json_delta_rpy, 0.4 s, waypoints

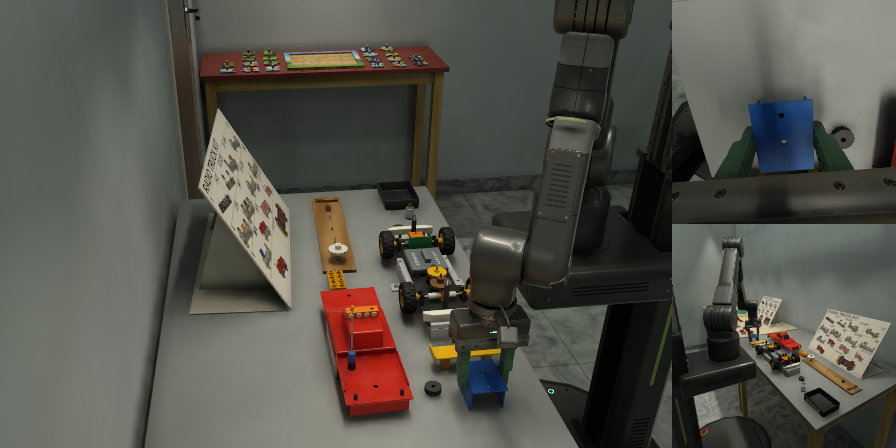R 334 340 47, 0 0 -100, 100 1 0, 54. Base. Camera 673 1165 776, -11 -88 -47, -99 13 0

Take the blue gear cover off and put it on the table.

{"arm": {"position": {"x": 0.0, "y": 1.0, "z": -7.8}, "rotation": {"roll": -0.2, "pitch": 0.0, "yaw": 0.0}, "grip": 0.66}, "base": {"forward": 0.0, "left": -0.1, "turn_left": 0.0}}
